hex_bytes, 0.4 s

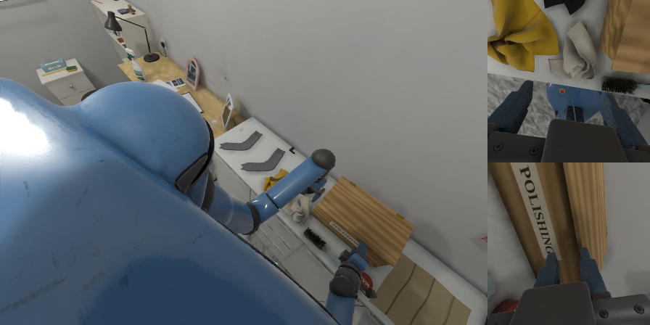R 462 806 143, 67 42 62, 31 -91 28, 30. L 263 724 360, 0 100 0, 64 0 -77, 94. Base. Head 50 55. Camera 936, 0 82 57, 100 0 0

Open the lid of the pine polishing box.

80289689180F81E7DCAD8800800800800800800000800800800800800
